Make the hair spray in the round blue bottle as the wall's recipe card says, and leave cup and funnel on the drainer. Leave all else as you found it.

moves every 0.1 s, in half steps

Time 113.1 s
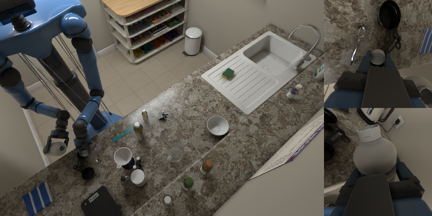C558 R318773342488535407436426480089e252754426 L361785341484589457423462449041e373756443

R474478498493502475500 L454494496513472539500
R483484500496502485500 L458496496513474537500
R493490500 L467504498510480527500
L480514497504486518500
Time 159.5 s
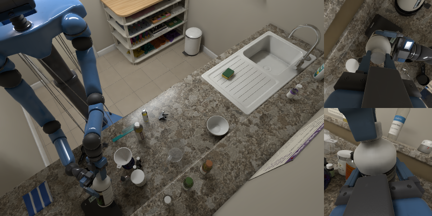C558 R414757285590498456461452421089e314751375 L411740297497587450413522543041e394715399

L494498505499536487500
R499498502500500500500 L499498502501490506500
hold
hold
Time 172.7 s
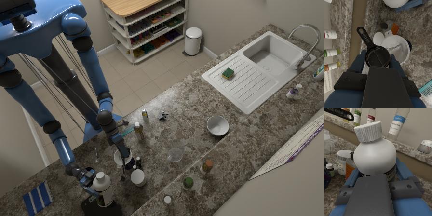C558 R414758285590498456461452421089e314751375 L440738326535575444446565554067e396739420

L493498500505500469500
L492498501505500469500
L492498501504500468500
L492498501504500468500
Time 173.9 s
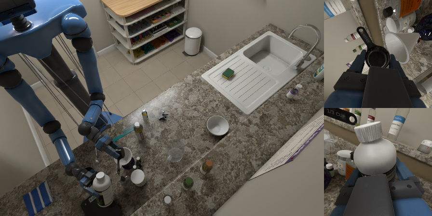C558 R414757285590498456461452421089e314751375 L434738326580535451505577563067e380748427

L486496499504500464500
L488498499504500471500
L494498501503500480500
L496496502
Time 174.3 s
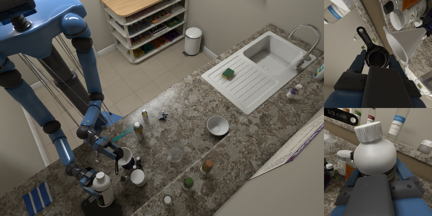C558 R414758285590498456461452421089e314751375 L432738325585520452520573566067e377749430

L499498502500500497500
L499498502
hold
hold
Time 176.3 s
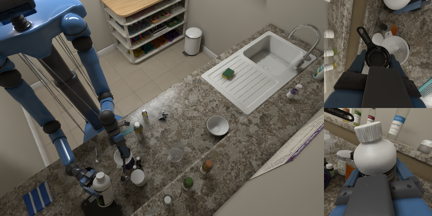C558 R414757285590498456461452421089e314751375 L441739326523578442437557552067e398739420

L508504503489500566500
L503506502489500566500
L500508503490500567500
L500510503490500567500
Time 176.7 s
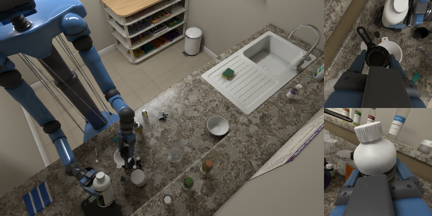C558 R414758285590498456461452421089e314751375 L442740327483575436416523549067e410734422

L496508505489500562500
L474496525492498544500
L450484548495494524500
L431474563497492510500
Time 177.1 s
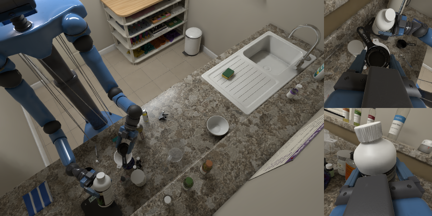C558 R414758285590498456461452421089e314751375 L435739334465565432411500546067e413738428

L420472568499490504500
L414478566500488500500
L409484560500488500500
L407492553500488500500
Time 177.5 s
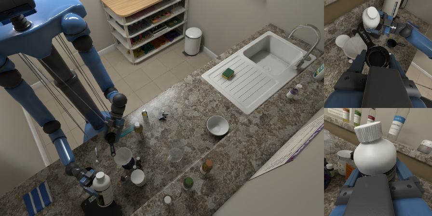C558 R414757285590498456461452421089e314751375 L416734347471564429407500537067e401749438

L407500546500488500500
L413514538500488500500
L424526529500488500500
L444544519500490500500
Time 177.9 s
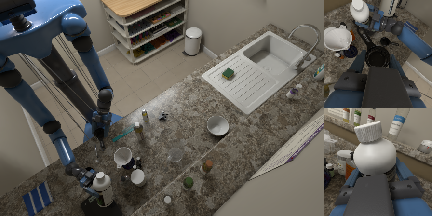C558 R414757285590498456461452421089e314751375 L399739354478564426404500528067e388757448

L462562507500492500500
L484580495500494500500
L497594488500496500500
L504604481500496500500
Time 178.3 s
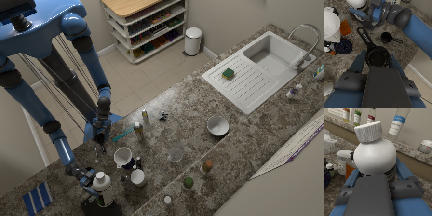C558 R414757285590498456461452421089e314751375 L396758353482564426403500524067e381761459

L507606480500494500500
L508606479
L507606480500496500500
L506598485500496500500
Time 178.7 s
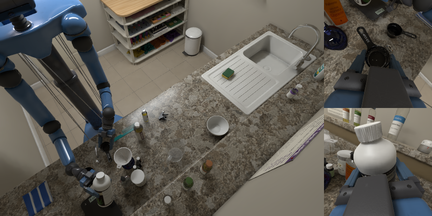C558 R414757285590498456461452421089e314751375 L397781348484565425402499521067e379762464

L505584489498496499500
L504562495
L502542501
L502524501
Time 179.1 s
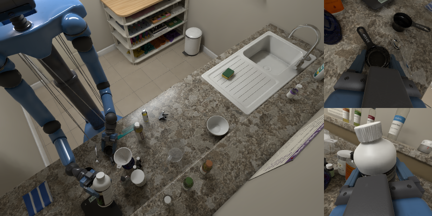C558 R414758285590498456461452421089e314751375 L398794347485564425402500519067e378762466

L502512501
L499504502
hold
hold
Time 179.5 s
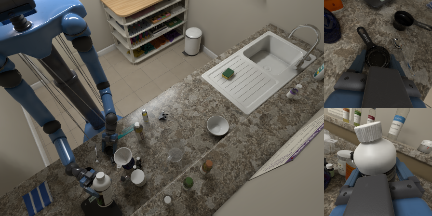C558 R414757285590498456461452421089e314751375 L398795347485564425402500519067e378762466

hold
L500500500500500500521
hold
hold
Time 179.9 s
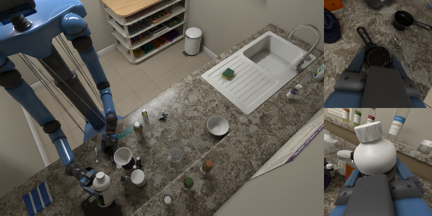C558 R414757285590498456461452421089e314751375 L398795347485564425402500519073e378762466

hold
hold
hold
hold
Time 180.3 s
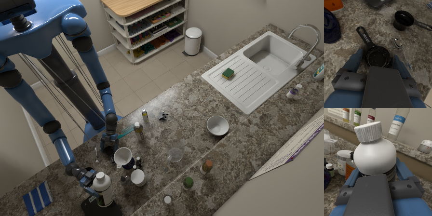C558 R414758285590498456461452421089e314751375 L398795347485564425402500519088e378762466

hold
R496480505500502500500 L501486513
R492462507500506500500 L504472525
R488436513498510499500 L506454542
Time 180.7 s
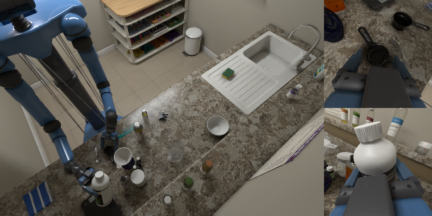C558 R413753286588499453458453422089e313752377 L399791350485564425402500519088e378762468

R481414519497514498500 L513438549
R479402522498516499500 L527422537497496500500
R479398522498516499500 L541412515494494501500
R479398519498518499500 L553406499494492501500
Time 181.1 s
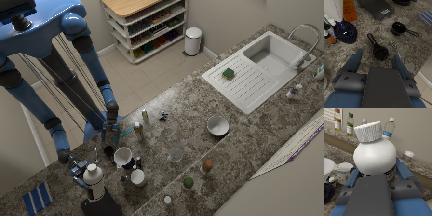C558 R408732290582499443449452428089e311755383 L406774357487562423401500516088e377762470

R480402517498518499500 L560404492494490501500
R481404516497516498500 L564406490493490500500
R483408517497514498500 L566406491493490500500
R487428515498512499500 L569408491492488501500
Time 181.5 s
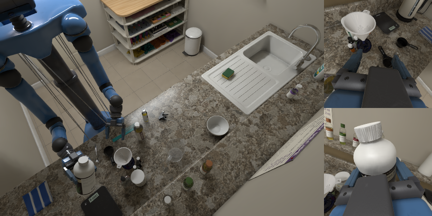C558 R404713294574498433440452435089e313755384 L420753354494558419400500508088e385761461

R490454510498508499500 L574412490490488500500
R496476505 L580418489490488500500
L578426488490486500500
L562444491492488501500
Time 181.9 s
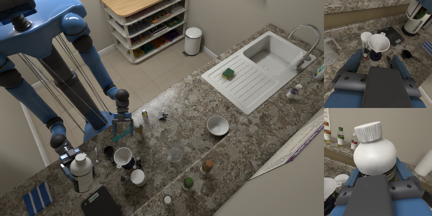C558 R403709294573498431439452437089e315754383 L437736352501552414400500498088e395756451

R499498502 L542462496494492501500
L520480500
L504492501
hold
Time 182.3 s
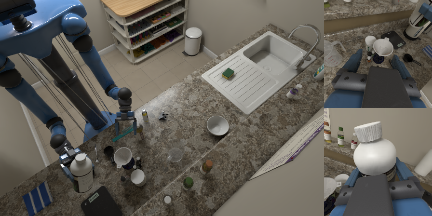C558 R403709294573498431439452437089e315754383 L441732351503550414400500496088e399754448

hold
L499500502
B500502500
B500505500
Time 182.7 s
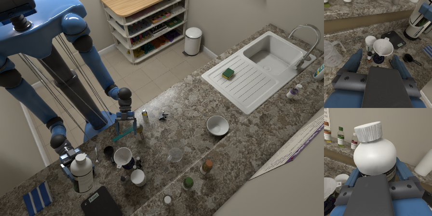C558 R403709294573498431439453437089e315754384 L441733351503551414400500496088e399754448

B500509500
B500512500
B500516500
B500519500
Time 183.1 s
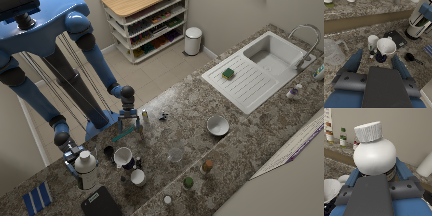C558 R408709298573498431439453437089e319754387 L446732355503550414400500496088e403754452

B500523500
B500526500
B500529500
B500532500
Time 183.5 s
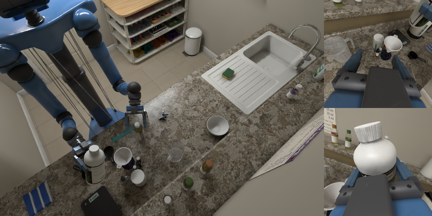C558 R417709305573498431439453437089e328754394 L456732362503550414400500496088e412754458

B500535500
B500538500
B500541500
B500544500
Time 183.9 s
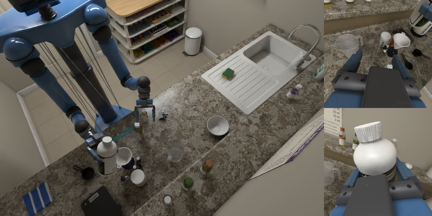C558 R431709316573498431439453437089e341754404 L469732373503550414400500496088e426754469

B500547501
B500549501
B500551500
B500553500
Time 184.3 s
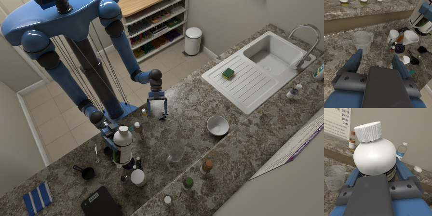C558 R449709330573498432439452437089e358754417 L487733387503550414400500496088e443754482

B500556500
B500557500
B500559500
B500560500
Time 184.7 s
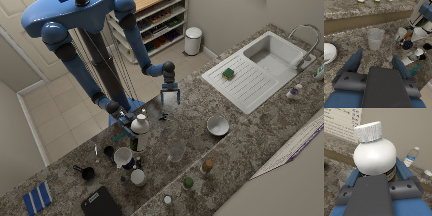C558 R469709345573498432439453437089e378754432 L508732402503550414400500496088e463754497

B500562500
B500563501
B500564501
B500564500
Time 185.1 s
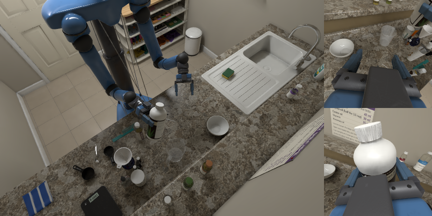C558 R492709362573498432439452437089e401754449 L530733420504550414400500496088e485754514

B500565500
B500565500
B500565500
B500566500
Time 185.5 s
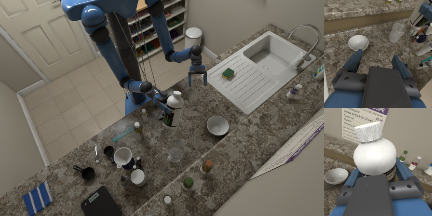C558 R515709380573498432439452437089e423754467 L553733437503550414400500496088e508754532

B500565500
B500565500
B500564501
B500563501
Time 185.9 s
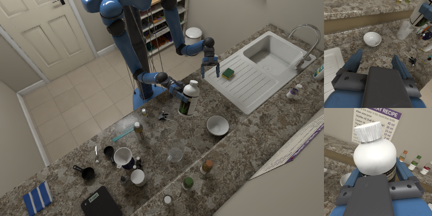C558 R538709398573498432439452436089e446754484 L576733455504550414400500496088e531754549

B500562500
B500561500
B500559500
B500558500
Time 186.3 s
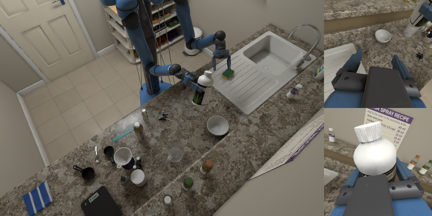C558 R559709414573498432439452436089e468754501 L597733471504550414400500496088e552754566

B500557500
B500554500
B500552500
B500550501
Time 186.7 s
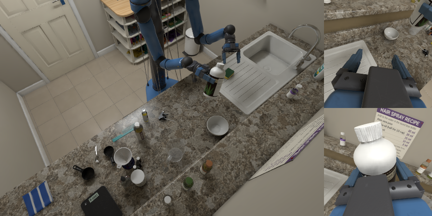C558 R578709429573498432439452436089e487754515 L616733486504550414400500496088e571754581

B500548501
B500545500
B500543500
B500540500
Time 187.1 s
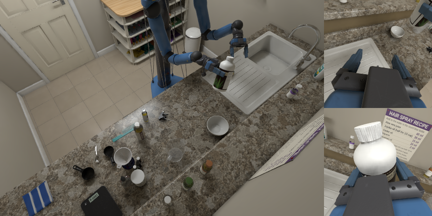C558 R594709441573498432439452436089e503754528 L632733498504550414400500495088e587754593

B500536500
B500533500
B500531500
B500528500
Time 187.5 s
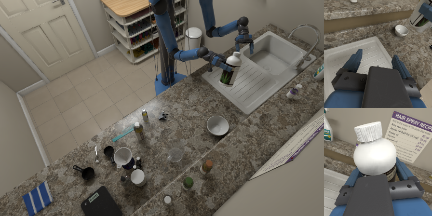C558 R605709450573498432439452436089e515754537 L643733507504550414400500496088e599754602

B500524500
B500521500
B500517500
B500514500
